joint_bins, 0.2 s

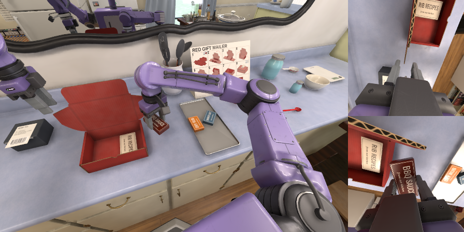R joints 100 38 93 100 -40 -121 84, 491 -120 131, -1 -1 -100, 34 -94 1, 55. L joints 132 20 43 57 -4 -108 -45, 615 218 242, 1 -7 -100, -99 16 -2, 32. Torso joints 752. Base. Camera 124 -34 554, 63 -29 -72, -42 -91 0

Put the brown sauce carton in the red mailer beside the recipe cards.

132 103 122 109 128 136 157 114 128 128 128 128 128 128 128 87 129 128 128 128
